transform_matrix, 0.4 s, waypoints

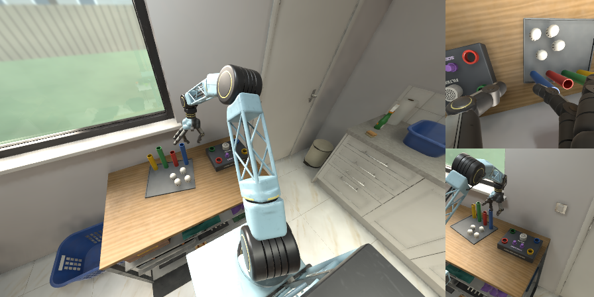R 806 13 266, -11 10 -99, 28 96 6, 48, tips 0 -37 176, 30 118 163, 0 35 178, -30 124 157. Base. Camera 14 167 939, 65 -31 -69, -43 -90 0
matrix: -0.954 0.281 -0.107 0.806 0.271 0.958 0.095 0.013 0.130 0.062 -0.990 0.266; gripper: 0.048; thumb: 0.000 -0.037 0.176; index: 0.030 0.118 0.163; middle: 0.000 0.035 0.178; ring: -0.030 0.124 0.157
base: 0.000 0.000 0.000

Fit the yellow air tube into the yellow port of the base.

matrix: -0.992 -0.122 -0.014 0.847 -0.122 0.991 0.061 0.148 0.006 0.063 -0.998 0.306; gripper: 0.050; thumb: 0.000 -0.038 0.176; index: 0.030 0.125 0.157; ring: -0.030 0.125 0.157
